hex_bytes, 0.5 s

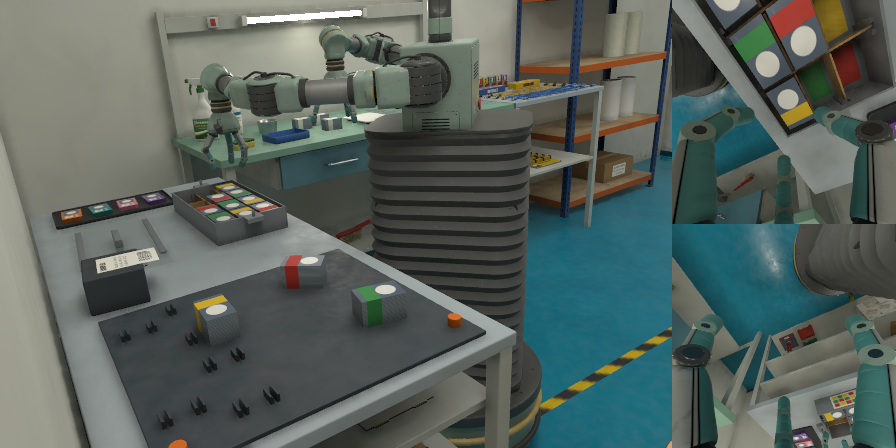R -12 278 1799, 0 100 0, -40 -1 -92, 142, tips 0 -82 147, 71 41 147, -71 41 147. L -346 353 1579, -1 100 -1, -85 -1 -53, 76, tips 0 46 147, 40 -23 146, -40 -23 147. Base. Camera 478, -3 34 94, 100 8 0

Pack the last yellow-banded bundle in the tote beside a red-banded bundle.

7F78038048008008000008008008008008008008008008007FD80D807800800800772800800800800800800800800800AC6759872
